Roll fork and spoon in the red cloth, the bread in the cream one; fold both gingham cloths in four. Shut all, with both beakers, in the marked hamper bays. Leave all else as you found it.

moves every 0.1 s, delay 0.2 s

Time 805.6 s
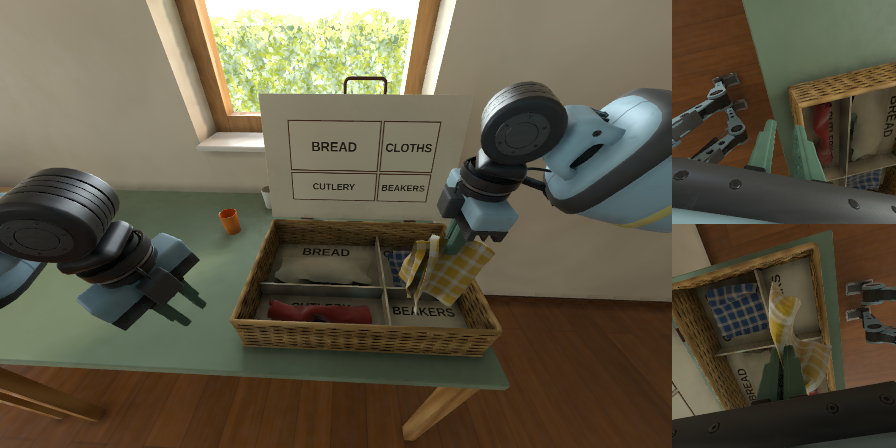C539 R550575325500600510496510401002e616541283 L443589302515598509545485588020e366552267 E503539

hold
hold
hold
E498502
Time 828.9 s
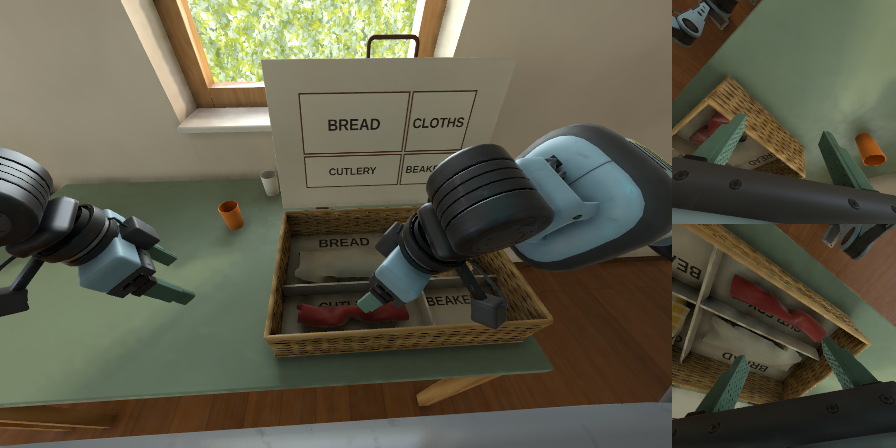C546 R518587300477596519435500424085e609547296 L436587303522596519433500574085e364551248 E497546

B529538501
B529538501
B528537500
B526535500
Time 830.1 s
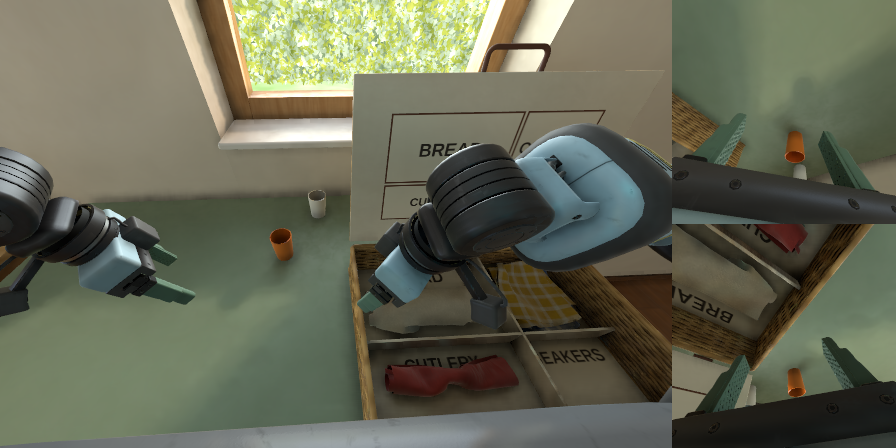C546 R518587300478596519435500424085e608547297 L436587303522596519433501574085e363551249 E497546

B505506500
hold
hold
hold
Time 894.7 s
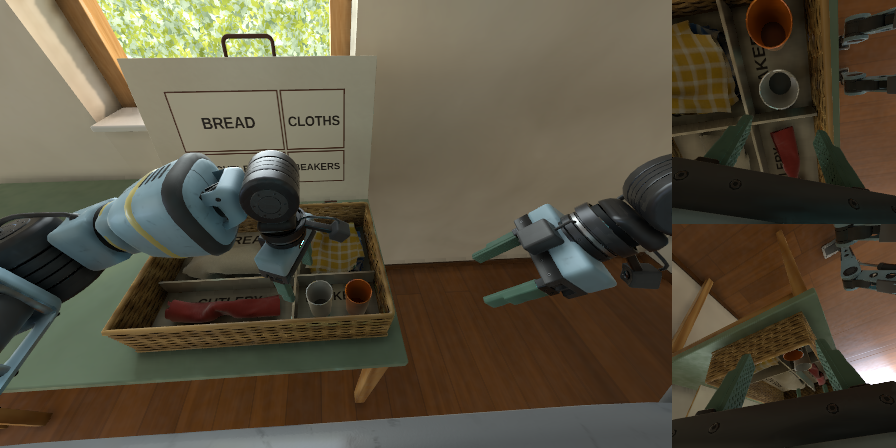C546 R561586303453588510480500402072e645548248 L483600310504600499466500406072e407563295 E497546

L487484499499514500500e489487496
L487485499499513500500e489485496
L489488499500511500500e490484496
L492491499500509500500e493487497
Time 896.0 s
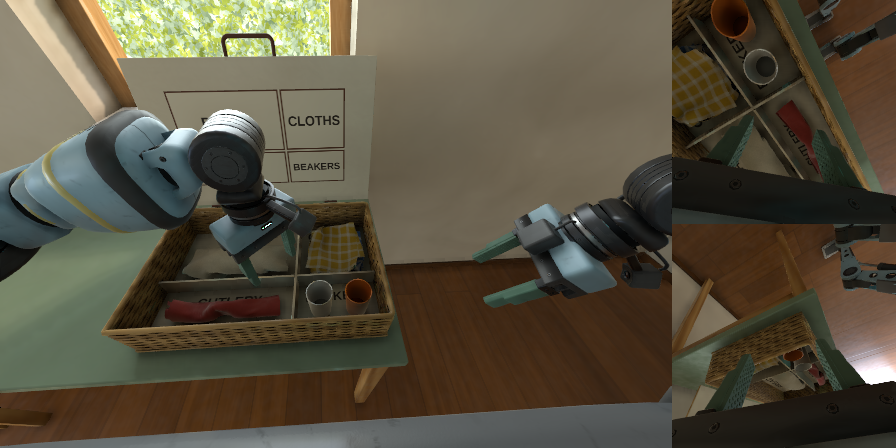C546 R561586303453588510480500402072e645548248 L473588310502600498434500425069e399549292 E497546

L492487512505516504500e498482498
L492487511504516504497e498488498
L492487512504516504500e498490498
L493488512504515504497e500486498
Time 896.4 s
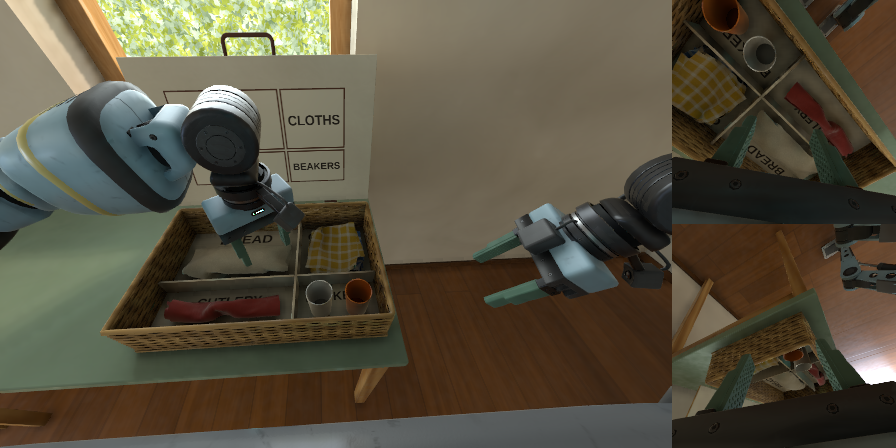C546 R561586303453588510480500402072e645548248 L470583315497600505419500442063e399542292 E497546

L493487512505515504500e498481496
L493487512505516504497e496483495
L493488511504516504500
L493487512504516504497
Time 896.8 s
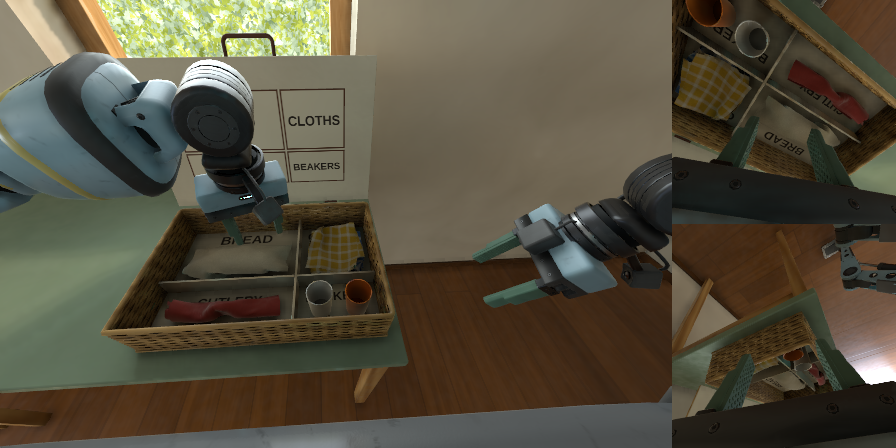C546 R561586303453588510480500402072e645548248 L467577320493599513407498462057e398535290 E497546

L493487512505515504500
L493487512505516504497
L494487512504516504500
L494487512504516504497
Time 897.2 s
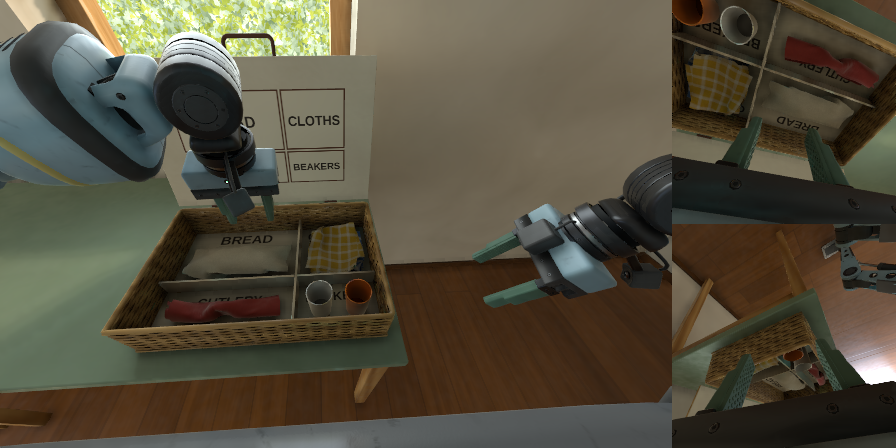C546 R561586303453588509480500402072e645548248 L464572325491597521401494485051e397532289 E497546

L493487512505515504500
L493487512505515504497
L493487512505516504500
L494487511504516504497
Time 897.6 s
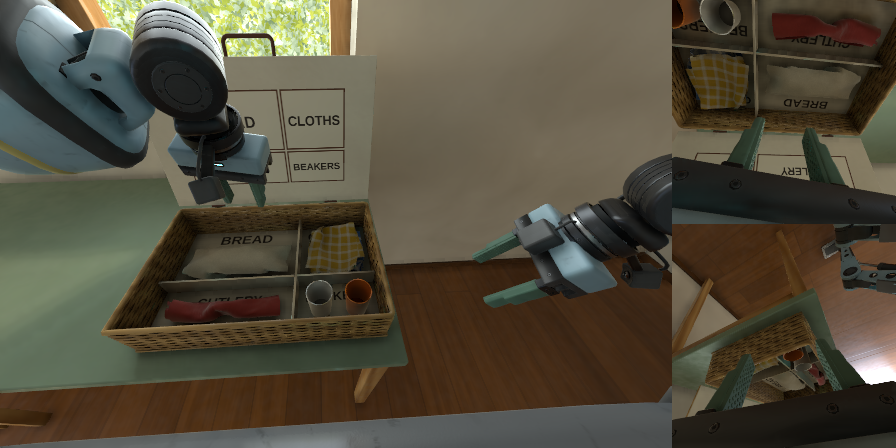C546 R561586303453588510480500402072e645548248 L461566330491595530401488508045e395530287 E497546

L495487511504516504500
L494487512505516504497
L494487513505515504500
L495484517504514505497e500491497
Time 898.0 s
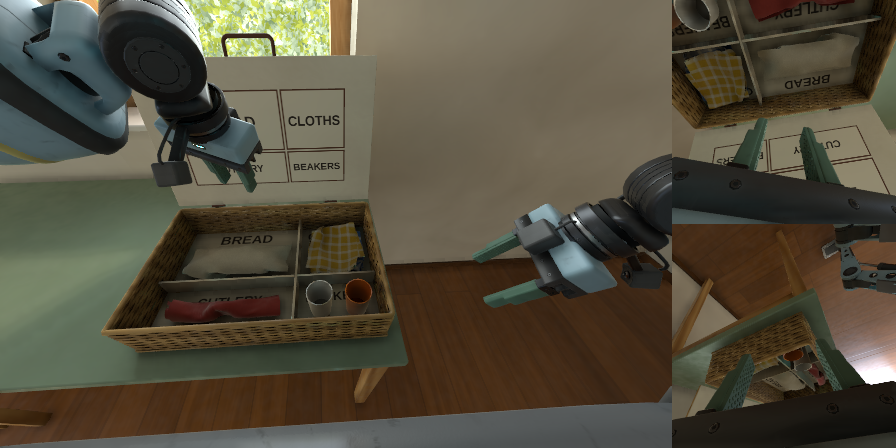C546 R561586303453588510480500402072e645548248 L459561335494592538407481530039e393529286 E497546

L497481522504514507500
L498478527505514509497
L499475531506513509500
L498474532506512510500
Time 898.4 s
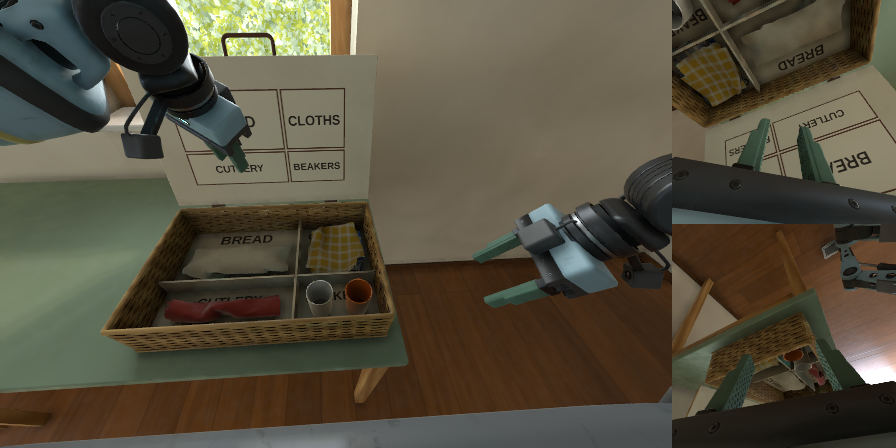C546 R561586303453588510480500402072e645548248 L457555341496590544415473546033e393526284 E497546

L499475531505513510500
L499475532505513510500
L499475532506512510500
L499475531506513510500
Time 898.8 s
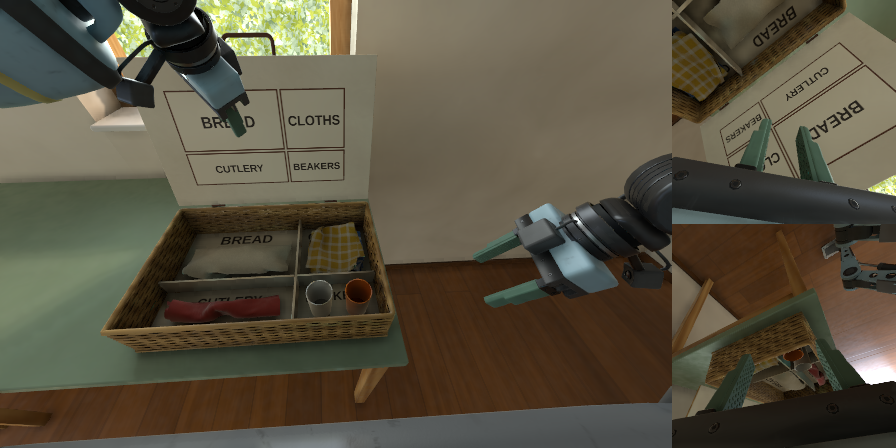C546 R561586303453588510480500402072e645548248 L456543356493585553433457560030e399521287 E497546

L499475531506513510500
L499475532506513510500
L499475532505512510500
L499474531505512510500
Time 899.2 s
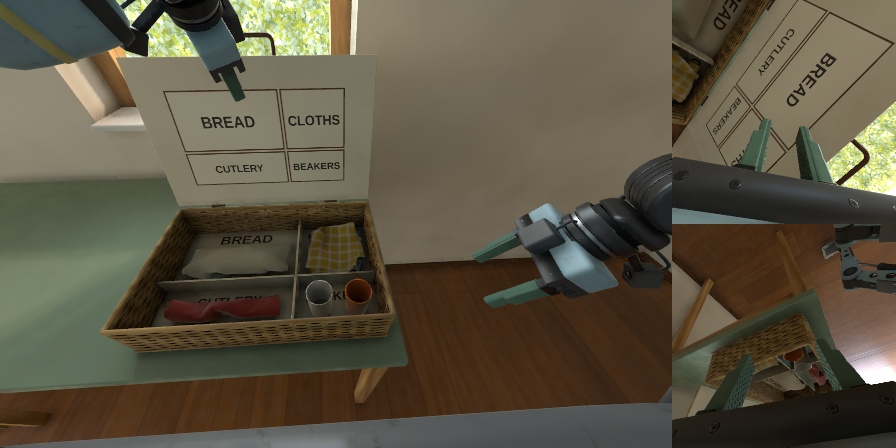C546 R561586303453588510480500402072e645548248 L456532370491579561453443567030e406518289 E497546

L500474531506513510500
L500474531506513510500
L499476530506512510500
L500479526505510509500
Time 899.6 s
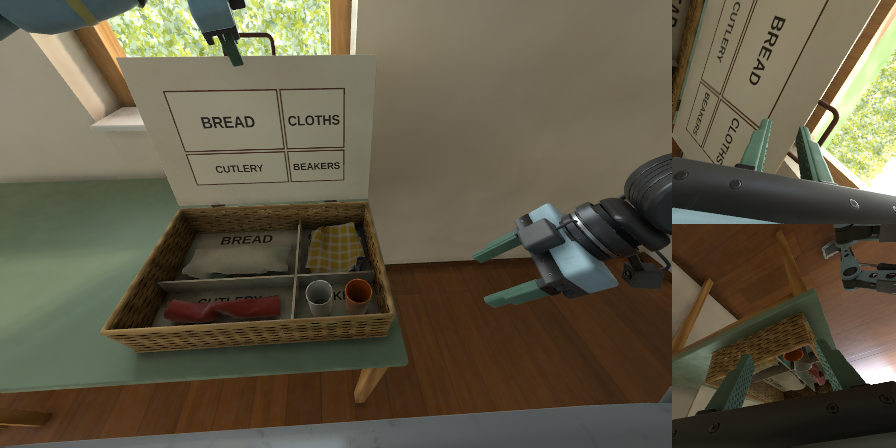C546 R561586303453588510480500402072e645548248 L456521383492573568475433570030e416514291 E497546

L501484519504508506500
L501490510502505503500
hold
hold
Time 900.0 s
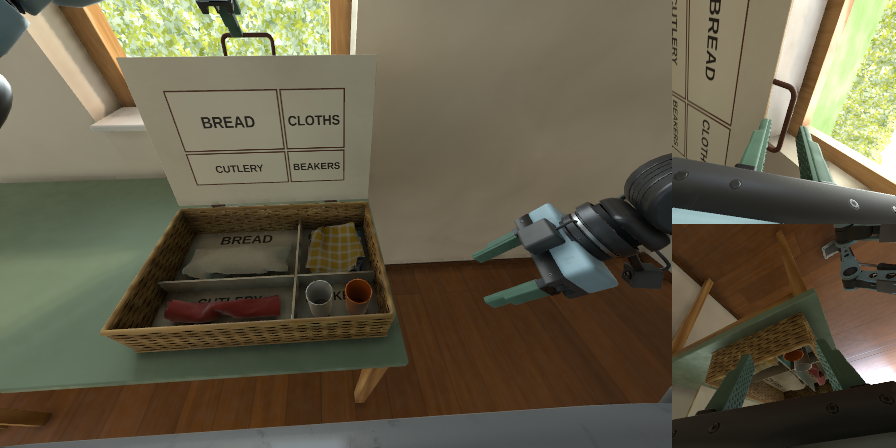C546 R561586303453588510480500402072e645548248 L456513394494568573493427568030e428511293 E497546

hold
L500501501
L500502502
L501504503
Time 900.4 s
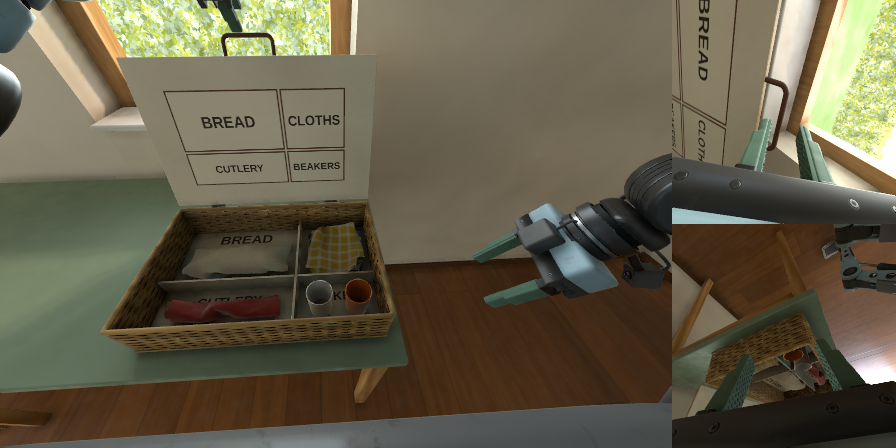C546 R561586303453588510480500402072e645548248 L456511395495567574496426567030e429511293 E497546

L501504504
L501504504
L501504504501499500500
L501504504
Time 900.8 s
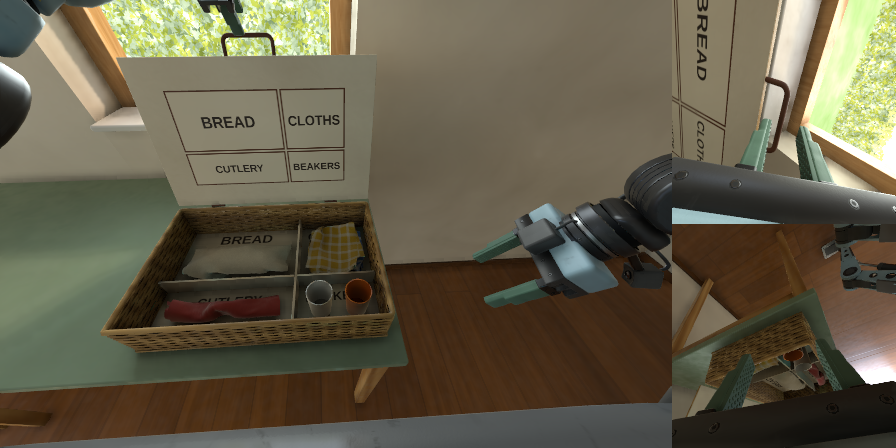C546 R561586303453588510480500402072e645548248 L456513396495567574496426567030e431512293 E497546

L501504504
L501504504
L500504504
L499504504
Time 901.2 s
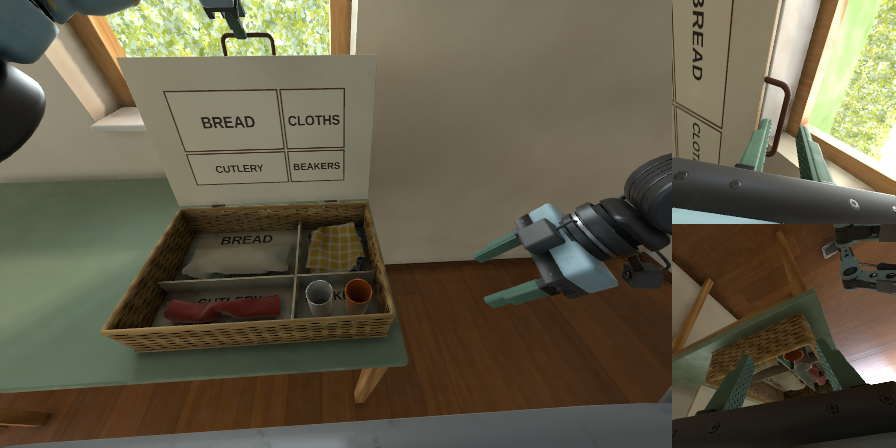C546 R561586303453588510480500402072e645548248 L456514398495566575495425566030e432513294 E497546

L499504504
L500504504
L500504504
L500504504
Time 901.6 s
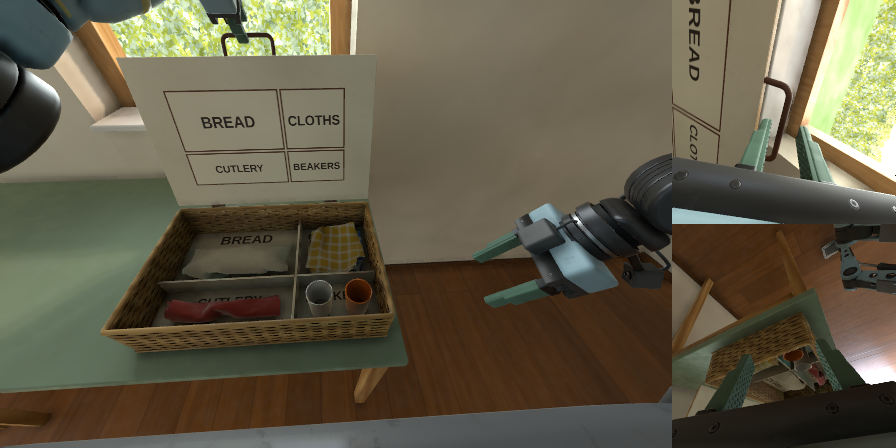C546 R561586303453588510480500402072e645548248 L456516400495567574495425566030e434514294 E497546

L499504504
L500503505
L500503505
L501503503
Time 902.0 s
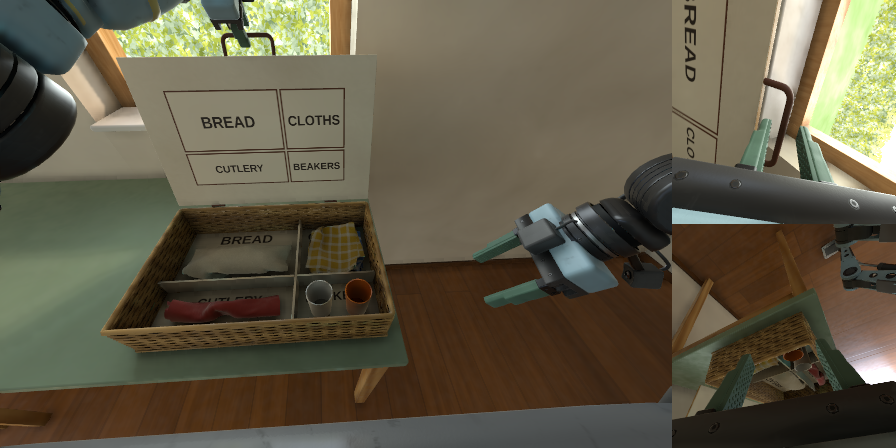C546 R561586303453588510480500402072e645548248 L456518402495567574495425566030e436515295 E497546

hold
hold
hold
hold
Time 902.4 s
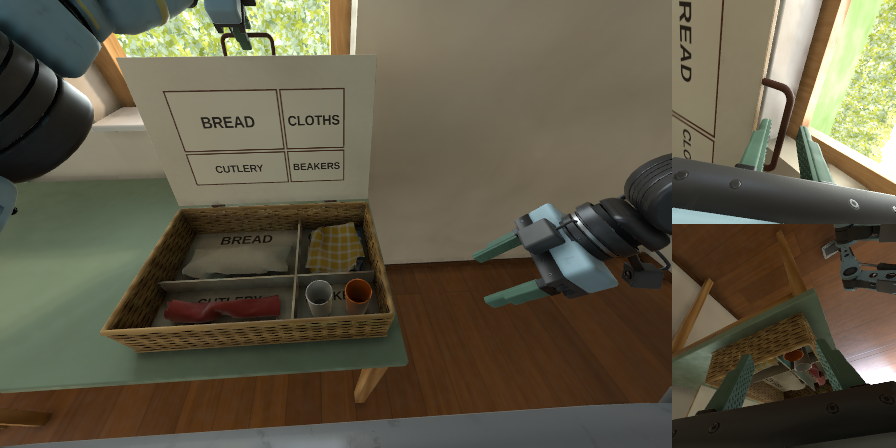C546 R561586303453588510480500402072e645548248 L456519403495567574495425566030e438515295 E497546

L500503500500501500497
L500506501499501500500
L499506501499500500497
hold
L500500500500500500497
